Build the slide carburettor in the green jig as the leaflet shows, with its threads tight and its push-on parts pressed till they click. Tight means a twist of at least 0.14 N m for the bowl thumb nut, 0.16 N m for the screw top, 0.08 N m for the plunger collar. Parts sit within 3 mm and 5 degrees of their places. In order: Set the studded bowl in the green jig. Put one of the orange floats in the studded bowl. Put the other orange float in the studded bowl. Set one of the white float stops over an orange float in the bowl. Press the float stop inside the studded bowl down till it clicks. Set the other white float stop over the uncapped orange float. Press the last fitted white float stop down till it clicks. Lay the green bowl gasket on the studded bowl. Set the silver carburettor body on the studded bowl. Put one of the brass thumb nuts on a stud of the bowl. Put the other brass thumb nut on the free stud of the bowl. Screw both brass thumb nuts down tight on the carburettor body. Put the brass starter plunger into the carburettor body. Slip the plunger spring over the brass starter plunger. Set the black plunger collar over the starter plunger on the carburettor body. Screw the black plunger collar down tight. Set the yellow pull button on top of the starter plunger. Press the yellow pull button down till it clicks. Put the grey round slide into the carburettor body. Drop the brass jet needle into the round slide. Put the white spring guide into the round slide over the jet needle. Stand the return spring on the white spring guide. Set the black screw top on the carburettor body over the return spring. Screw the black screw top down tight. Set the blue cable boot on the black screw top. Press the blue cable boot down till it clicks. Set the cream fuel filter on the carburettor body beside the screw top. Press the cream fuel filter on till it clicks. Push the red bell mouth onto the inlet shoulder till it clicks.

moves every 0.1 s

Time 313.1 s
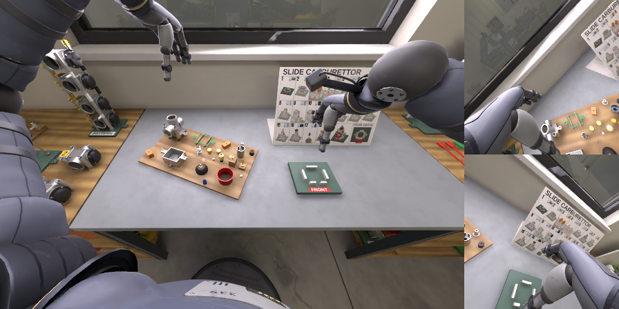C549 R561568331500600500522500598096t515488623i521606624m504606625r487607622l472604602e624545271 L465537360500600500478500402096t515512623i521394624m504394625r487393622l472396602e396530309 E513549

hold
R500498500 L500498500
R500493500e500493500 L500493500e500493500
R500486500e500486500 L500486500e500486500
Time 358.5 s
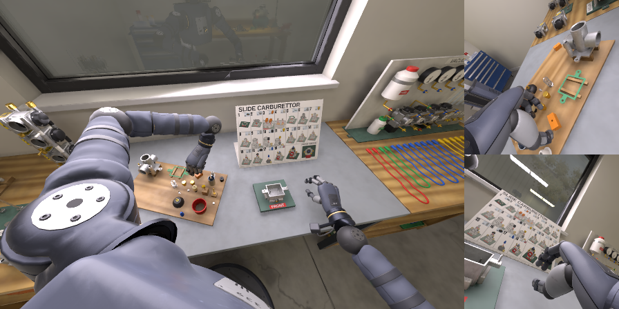C548 R580639331486570570508430571023t515528625i524566625m506565625r490540566l479540559e610609205 L462640354501600500565499576029t515483624i515423625m506457574r490460566l478461560e418565336 E532548

L498509501
hold
hold
hold
hold
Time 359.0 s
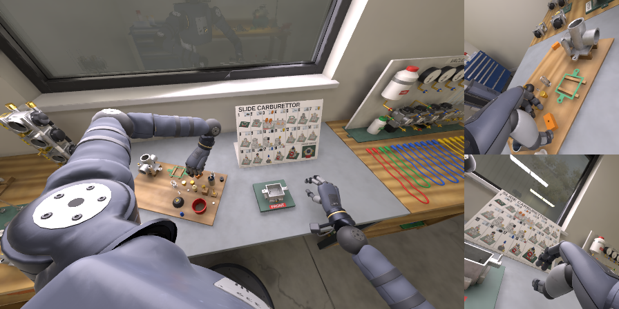C548 R580639331486570570508430571023t515528625i524566625m506565625r490540566l479540559e609609205 L461643354500600500566500576029t515483624i515423625m506457574r490460566l478461560e418566336 E532548

hold
L501500500
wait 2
L500499500
hold
L500501500
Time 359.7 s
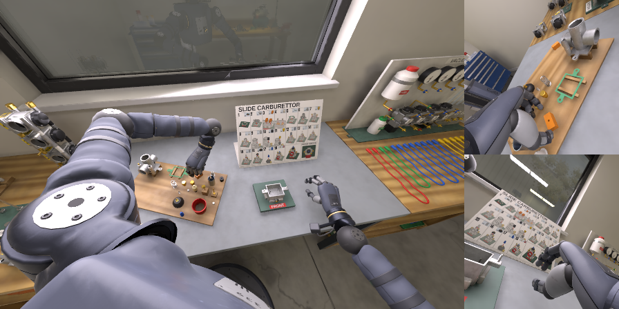C548 R580639331486570570508430571023t515528625i524566625m506565625r490540566l479540559e609609205 L461643354500600500565500576029t515483624i515423625m506457574r490460566l478461560e418566336 E532548

L500506500
L500511500
L500512500
L500510500
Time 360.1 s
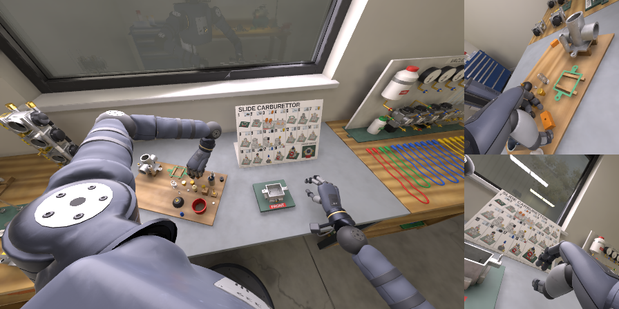C548 R580639331486570570508430571023t515528625i524566625m506565625r490540566l479540559e609609205 L461647354500600500565500576029t515483624i515423625m506457574r490460566l478461560e419567336 E532548

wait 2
L500500500
hold
Lt500495500i500504500
Lt500494500i500505500
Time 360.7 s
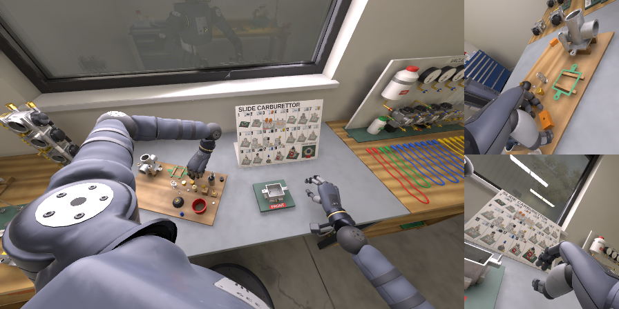C548 R580639331486570570508430571023t515528625i524566625m506565625r490540566l479540559e609609205 L461648354500600500565500576028t515483624i515424625m506457574r490460566l478461560e420568336 E532548

Li500505500
Lt500496500i500505500
Lt500496500i500505500
Li500505500
Lt501500500i500501500
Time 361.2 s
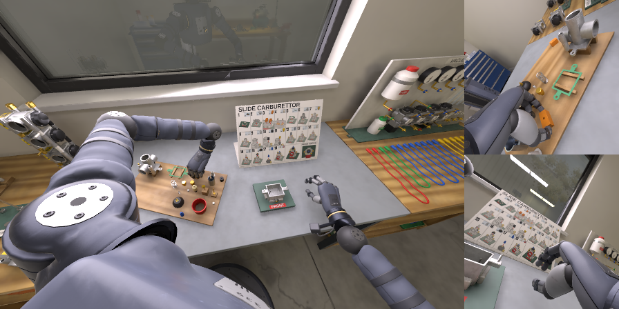C548 R580639331486570570508430571023t515528625i524566625m506565625r490540566l479540559e609609205 L461648354500600500565500576018t515476625i515430626m506457574r490460566l478461560e420568336 E532548

Lt500496499i500505499m500500499r500500499l500499499
Lt501492498i501509498m500500497r500500497l501500497
Ll501499497
Lt500491498i501509498m500500497r500500497
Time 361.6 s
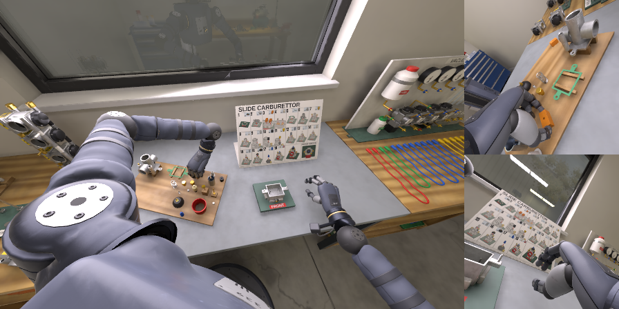C548 R580639331486570570508430571023t515528625i524566625m506565625r490540566l479540559e609609205 L461648354500600500565500576017t515476624i515431625m506457571r490460564l479461557e420568336 E532548

Lm500500497r500500497l501499497
Lm500500497r500500497
Lm500500497r500500497l500500498
Lm500500497r500500497l500500498
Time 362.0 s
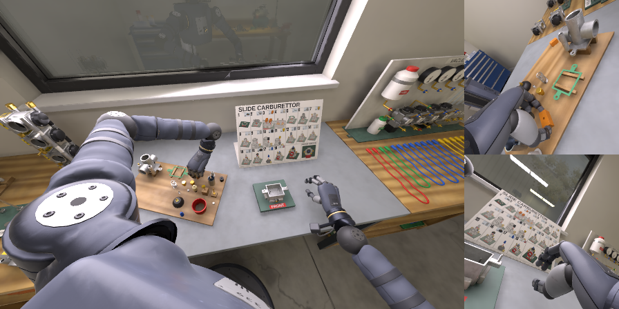C548 R580639331486570570508430571023t515528625i524566625m506565625r490540566l479540559e609609205 L461648354500600500565500576017t515476624i515431625m506457567r490460560l479460555e420568336 E532548

L500498500
L500491500m500500497r500499497l500499498
L502482500
L508474498
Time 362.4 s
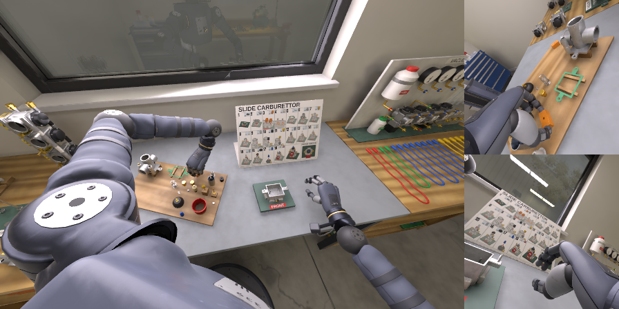C548 R580639331486570570508430571023t515528625i524566625m506565625r490540566l479540559e609609205 L462643354500600500565500576017t515476624i515431625m506457564r490459557l479459552e419566336 E532548

L515471495500499500500m500499499r499499499l500499499
L524476493500494500500e509493506
L533485491500489500500e517496509
L542491489499486500500m500499499r500499499l500500499
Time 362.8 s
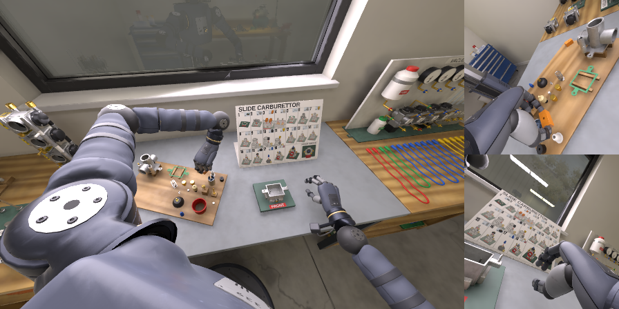C548 R580638331486570570508430571023t515528625i524566625m506565625r490540566l479540559e610609205 L473634351500600501557500582017t515475624i515431625m506456563r490458557l478458551e422563338 E532548

L549493487499485500500
L552494486500485500500
L552494486500485500500
L552494486500485500500
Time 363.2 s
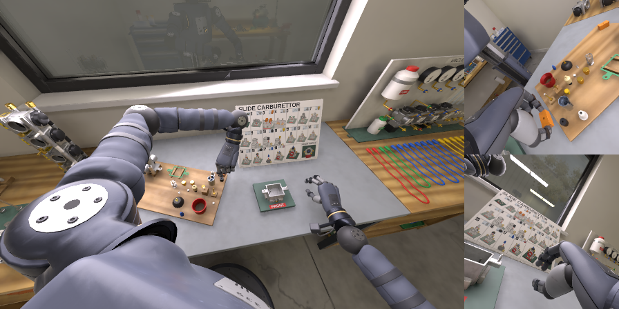C548 R580638331486570570508430571023t515528625i524566625m506565625r490540566l479540559e610609205 L492631346499600500540500592017t515475624i515431625m506455563r490458556l478458551e435566342 E532548

L552494486500485499500e532504506
L552493486500485499500e532501505
L552493486500485500500e532502503
L552494486500486500500e535502502
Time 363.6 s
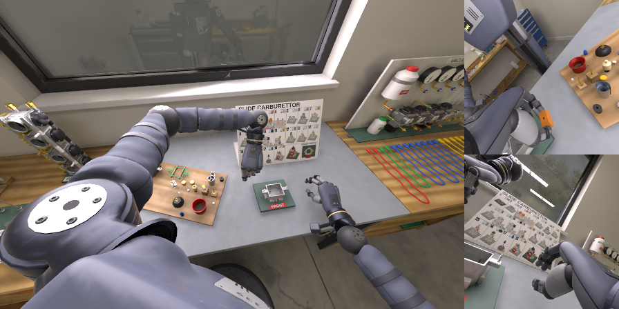C548 R580638331486570570508430571023t515528625i524566625m506565625r490540566l479540559e610609205 L518629339499600500516500599017t515475624i515431625m506455563r490458556l478458551e450568345 E532548

L552494486500486499500
L552493486500485499500
L550494487501485499500
L545496488501485499500
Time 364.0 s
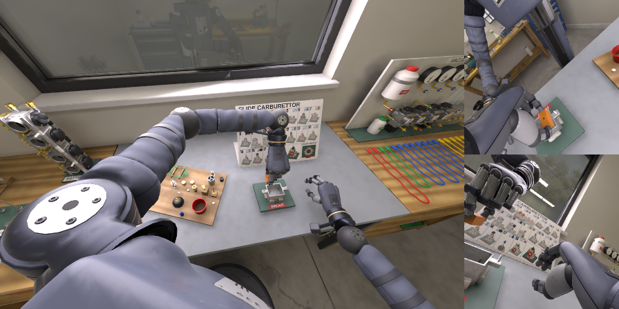C548 R580638331486570570508430571023t515528625i524566625m506565625r490540566l479540559e610609205 L539626334499600500495500600017t515475624i515431625m506455563r490458556l478458551e465569344 E532548

L539500490500486499500
L528511492500491500500e520505495
L518521495e518506495
L508522498
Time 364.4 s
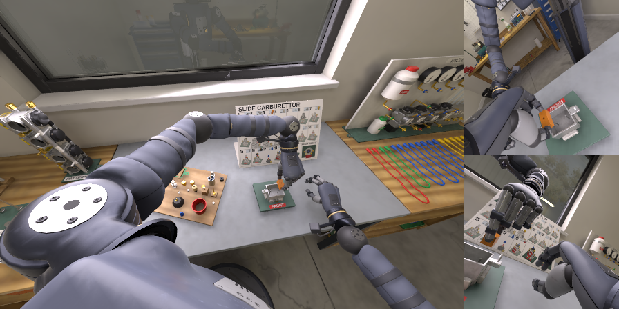C548 R580638331486570570508430571023t515528625i524566625m506565625r490540566l479540559e609609205 L550631331499600500484500599017t515475624i515431625m506455563r490458556l478458551e474571342 E532548

L502517499
L499509500
L499503500
hold
hold
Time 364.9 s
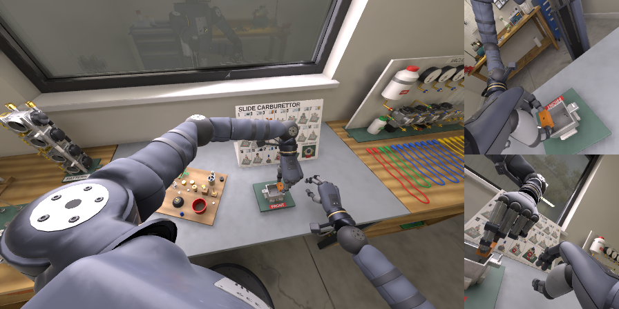C548 R580638331486570570508430571023t515528625i524566625m506565625r490540566l479540559e610609205 L550635331499600500484500599017t515475624i515431625m506455563r490458556l478458551e475574341 E532548

L500502501
L500504501499500500500
L500506500
L500507500
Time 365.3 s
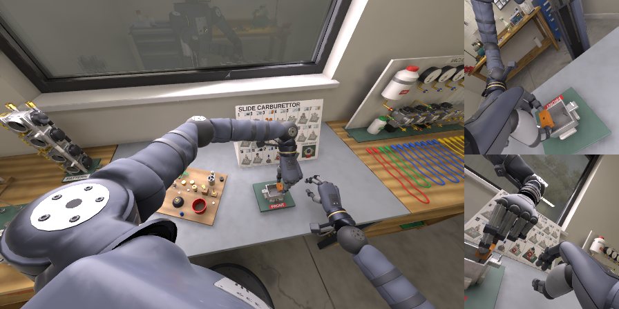C548 R580638331486570570508430571023t515528625i524566625m506565625r490540566l479540559e610609205 L550636331499600499484501599017t515475624i515431625m506455563r490458556l478458551e476575341 E532548

L500507500
L500507500
hold
hold
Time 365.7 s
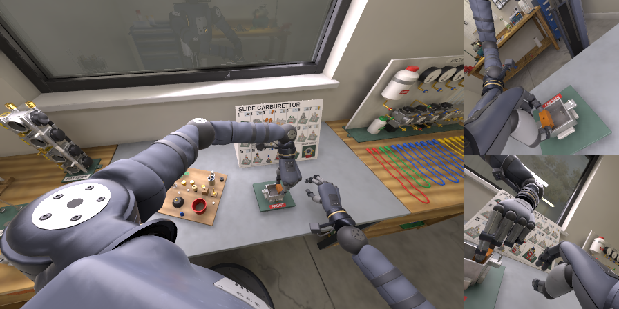C548 R580638331486570570508430571023t515528625i524566625m506565625r490540566l479540559e610609205 L550639331499600499484501599017t515475624i515431625m506455563r490458556l478458551e476576340 E532548

hold
hold
hold
L499501500
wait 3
Lt501496499i501505499
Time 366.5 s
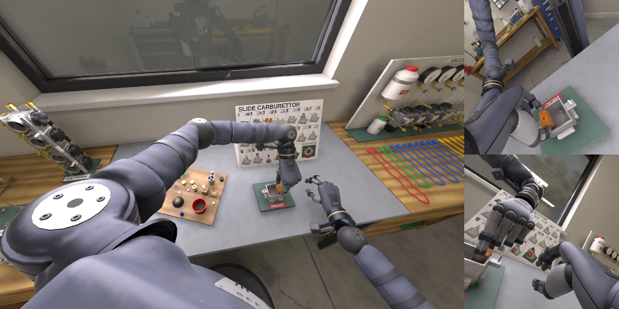C548 R580638331486570570508430571023t515528625i524566625m506565625r490540566l479540559e610609205 L550639331500600499484501599017t514475624i515431625m506455563r490458556l478458551e476576340 E532548

Lt501500500i500501500
Lt500502500i500498500
Lt500503500i500497500
Lt500504500i500496500
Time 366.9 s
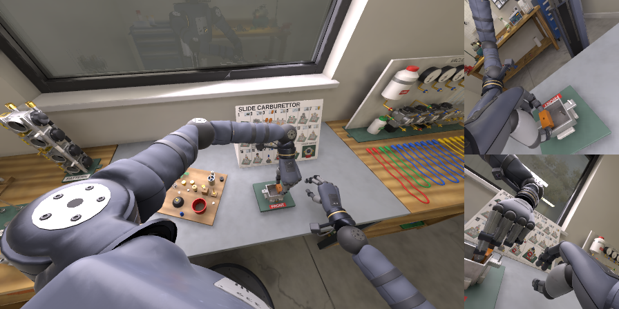C548 R580638331486570570508430571023t515528625i524566625m506565625r490540566l479540559e610609205 L550639331499600499484501599021t514478624i515430625m506455563r490458556l478458551e476576340 E532548

Lt500505500i500494500m500501503r500501502l500501501
Li500493500m500501507r500503503l501503503
Li500493500m500502507r500502506l501502505
Li499493501m500501507
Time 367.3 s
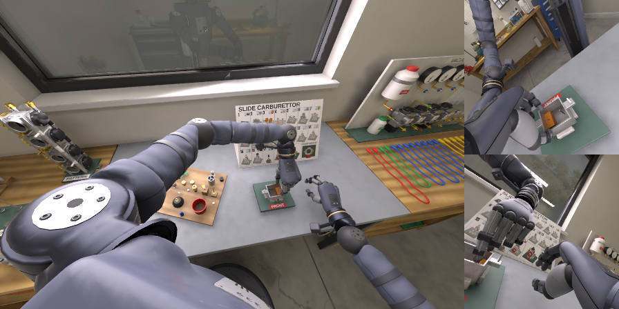C548 R580638331486570570508430571023t515528625i524566625m506565625r490540566l479540559e610609205 L550639331499600499484501599025t514482624i516427625m506457569r490460560l478461555e476576340 E532548

Lt501501501i499492501m500500505r500500503
Lr500500502l500499503
Lm500499502r500500502
L500498500i499495500r500500502l500500502
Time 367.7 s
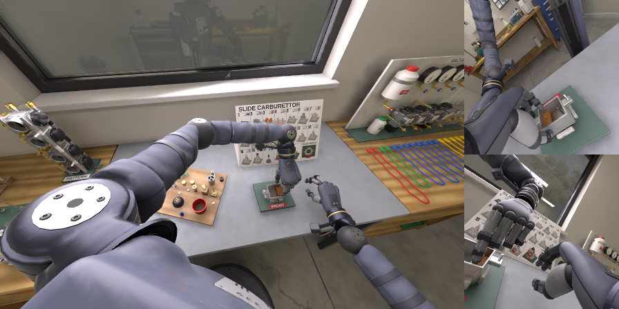C548 R580638331486570570508430571023t515528625i524566625m506565625r490540566l479540559e610609205 L550639331499600499484501599028t515483625i515424625m506456574r490460563l478460558e476576340 E532548

L500495500m500500501r500500502l500500501
L500493500i500498500r500500502
Li501503500l501500501
L500499500i501505500
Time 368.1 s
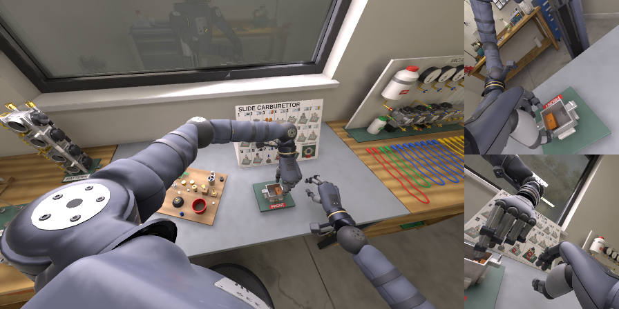C548 R580638331486570570508430571023t515528625i524566625m506565625r490540566l479540559e610609205 L550637331499600499484501599029t515483625i515421626m506457574r490460566l479460559e475575341 E532548

hold
Ll500501501
L500495500i500499500
L499486500i500499500
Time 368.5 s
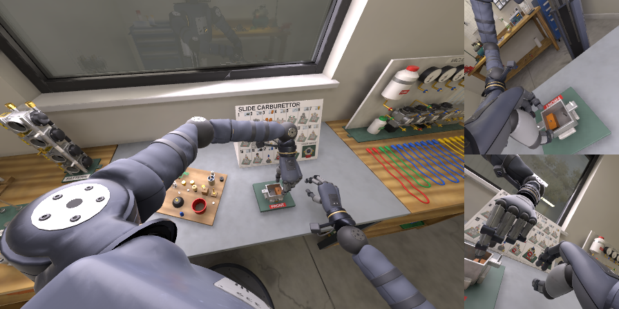C548 R580638331486570570508430571023t515528625i524566625m506565625r490540566l479540559e610609205 L550636331499600499484501599028t515483625i515423626m506457574r490460566l479461560e475575341 E532548

L493479500500499500500
L481477500500498500500
L467483500500496500500e461489509
L453494500500494500500e448493507
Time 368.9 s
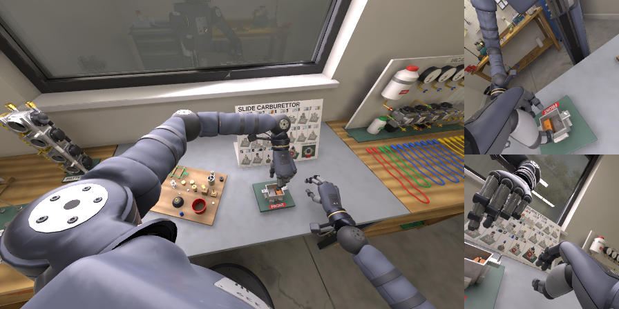C548 R580638331486570570508430571023t515528625i524566625m506565625r490540566l479540559e609609205 L540628331500600500480500598028t515483625i515423626m506457574r490460566l478461560e465571344 E532548

L445503499500493500500e440497502
L443505499500493500500
L443504500499493500500
L443505500499493501500
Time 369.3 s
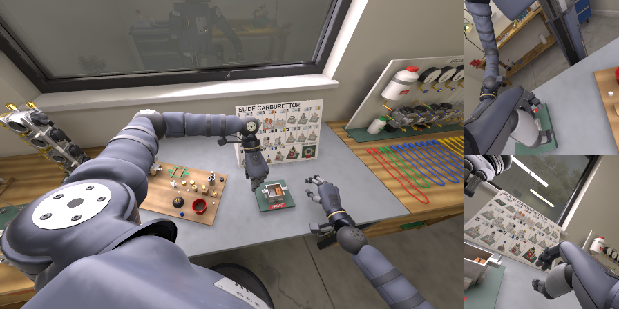C548 R580639331486570570508430571023t515528625i524566625m506565625r490540566l479540559e609609205 L516630331500600500469500595028t515483625i515423626m506457574r490460566l479461560e440570343 E532548

L444505500500494501500
L444505499500494500500
L443505499500493500500e448486478
L443505500500493500500
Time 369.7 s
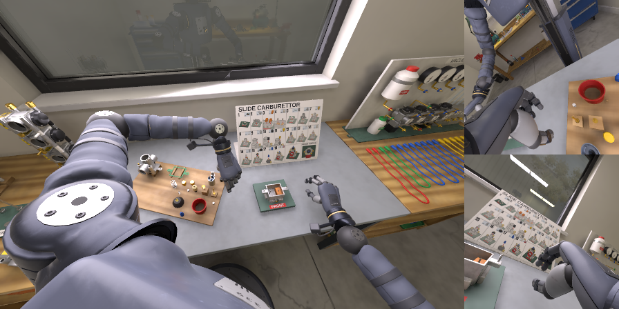C548 R580638331486570570508430571023t515528625i524566625m506565625r490540566l479540559e609609205 L495632331500600500461500592028t515483625i515423626m506457574r490460566l479461560e416566334 E532548

L444505500499494500500
L444505500499494501500
L444504500500493501500
L444504500500493500500
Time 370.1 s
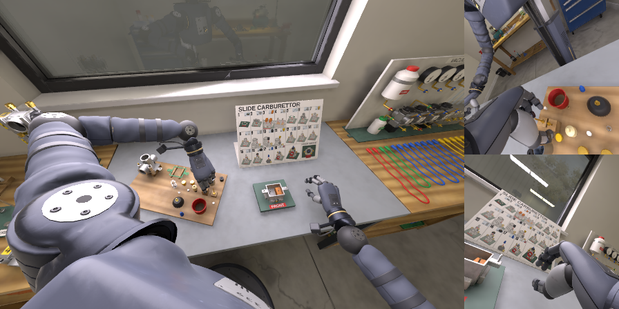C548 R580638331486570570508430571023t515528625i524566625m506565625r490540566l479540559e610609205 L468634331500600500451500587028t515483625i515423626m506457574r490460566l479461560e397559321 E532548

L443505499500494500500
L443505499500494500500
L444505500500493501500
L444505500500493501500
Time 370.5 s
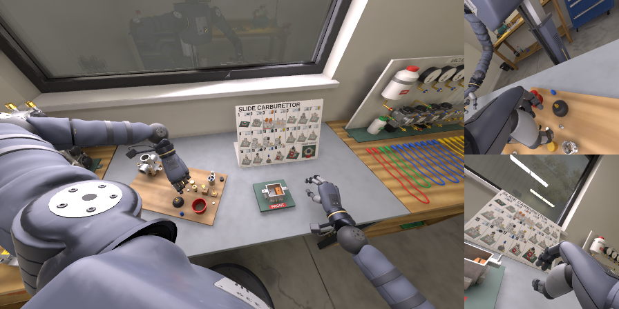C548 R580638331486570570508430571023t515528625i524566625m506565625r490540566l479540559e610609205 L444636330500600500443500582028t515483625i515423626m506457574r490460566l479461560e386550307 E532548

L444505500500493500500
L443504500500493500500e488486475
L443504500500494500500
L444505500500494500500
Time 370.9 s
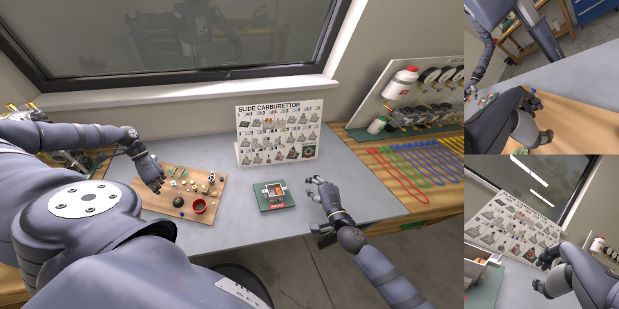C548 R580638331486570570508430571023t515528625i524566625m506565625r490540566l479540559e610609205 L422638330501600500436500577028t515483625i515423626m506457574r490460566l479461560e381543297 E532548

L444505500500493501500
L444505500500493501500
L447504499500494501500
L453504500500495500500
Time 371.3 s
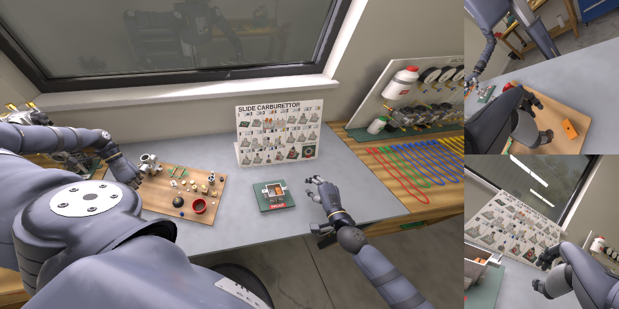C548 R580638331486570570508430571023t515528625i524566625m506565625r490540566l479540559e610609205 L396640330500600500428500570028t515483625i515423626m506457574r490460566l479461560e379541292 E532548

L464505500500496500500
L479508500
L491507500500499501500
L497504500
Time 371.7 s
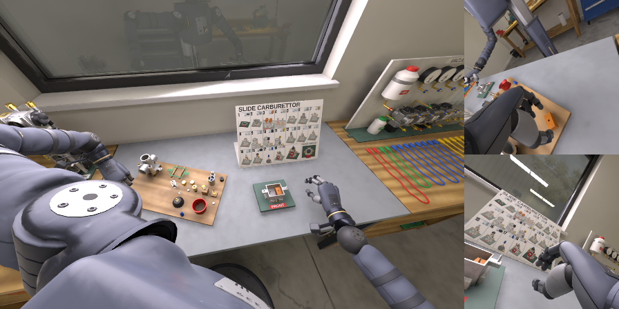C548 R580638331486570570508430571023t515528625i524566625m506565625r490540566l479540559e610609205 L388643330500600500426500567028t515483625i515423626m506457574r490460566l479461560e380542293 E532548

hold
hold
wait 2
L501505500
L501511500
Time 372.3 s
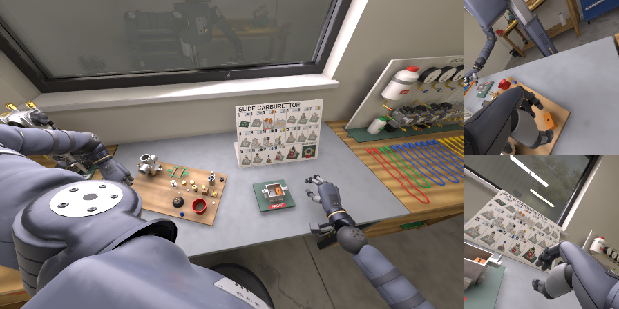C548 R580638331486570570508430571023t515528625i524566625m506565625r490540566l479540559e610609205 L388643330500600500426500567028t515483625i515423626m506457574r490460566l479461560e380542294 E532548

L501512500
L501510500
hold
L500502499
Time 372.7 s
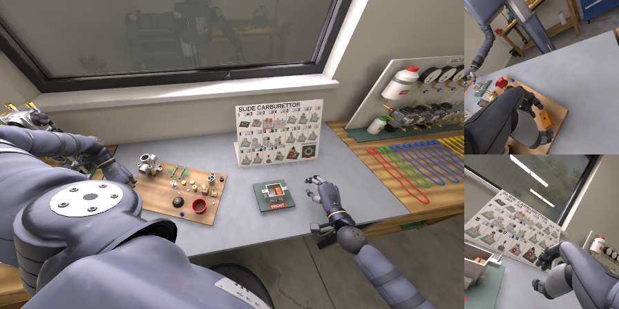C548 R580638331486570570508430571023t515528625i524566625m506565625r490540566l479540559e610609205 L388648330500600500426500567028t515483625i515423626m506457574r490460566l479461560e381544297 E532548

hold
hold
Lt500495500i500504500
Lt500494500i500505500
Li500505500
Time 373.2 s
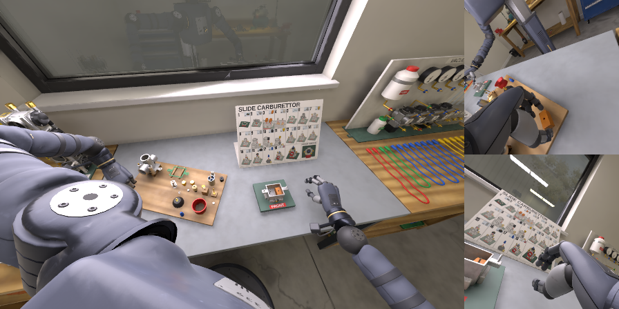C548 R580638331486570570508430571023t515528625i524566625m506565625r490540566l479540559e610609205 L388648330500600500426500567023t515479625i515426626m506457574r490460566l479461560e381544297 E532548

L500499500t500495500i500505500
Lt500495500i500505500
Lt500495500i500506500
Lt500497499i500503499
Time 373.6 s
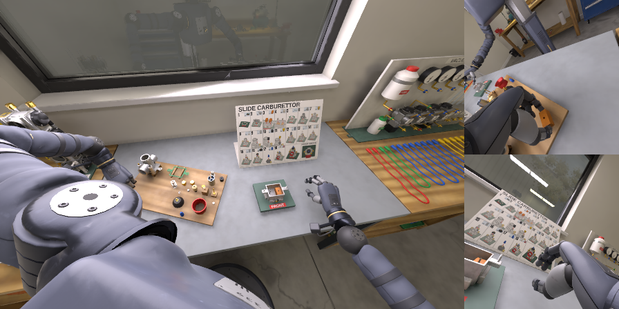C548 R580638331486570570508430571023t515528625i524566625m506565625r490540566l479540559e610609205 L388648330500600500426500567018t515476625i515429626m506457574r490460566l479461560e381544297 E532548

Lt500493498i500507498m500500498r500499498l500499498
Lt500491497i501509497m500500497r500500497l501500497
Li501509498m500500497l501499497
Lt501490498m500500497r500500497l501499497
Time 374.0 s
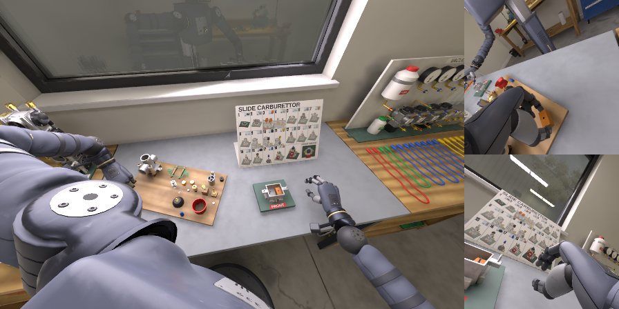C548 R580638331486570570508430571023t515528625i524566625m506565625r490540566l479540559e610609205 L388648330500600500426500567017t515475624i515431625m506456572r490460563l479461557e381544296 E532548

Lm500500497r500500497
Lm500500497l500500498
L500499500t501491498m500500497r500500497l500500498
L500491500
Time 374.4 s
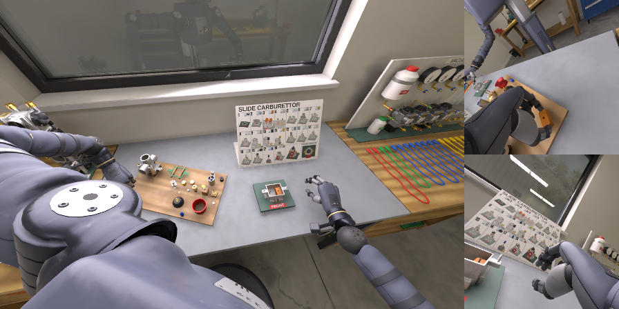C548 R580638331486570570508430571023t515528625i524566625m506565625r490540566l479540559e610609205 L388648330500600500426500567016t515475624i515430625m506456568r490460560l479460555e380544296 E532548

L502482500m500500497r500499497l500499498
L511476499
L524475499500502500500m500500497l500499498
L539482500500505500500m500499498r500499499l500499498
